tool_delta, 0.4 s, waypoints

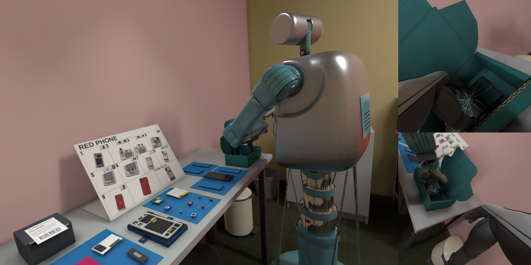R 439 280 1371, 0 100 0, -99 0 15, 96, tips 15 -12 123, 21 106 124, 4 106 125. L 235 409 1207, -2 100 1, 82 2 -57, 68, tips 15 -5 124, 21 -88 125, 3 -89 126. Base. Camera 433, -2 19 98, 100 9 0

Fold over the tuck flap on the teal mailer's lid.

R500500500 L500500498500500500506t500503500i500497500m501497500 B500500500
